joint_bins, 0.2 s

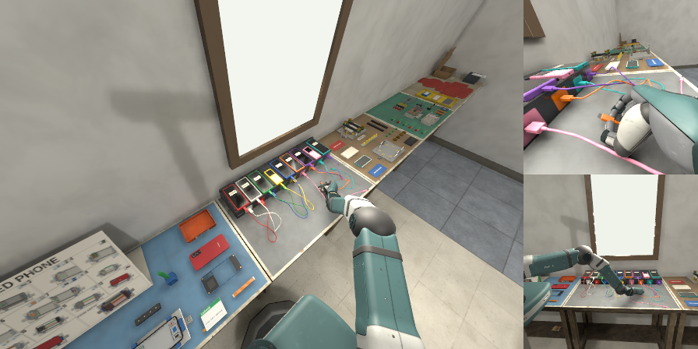R joints -38 78 69 -26 62, 642 500 -2, 10 76 -64, 99 -12 2, 0, tips 17 37 105, 19 57 107, 7 45 63. Torso joints 698. Base. Head 52 50. Camera -13 233 825, 40 51 -77, 79 -62 0

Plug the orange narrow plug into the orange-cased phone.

127 130 125 129 129 0 128 128 128 128 128 128 128 128 128 128 128 128 128 128 128
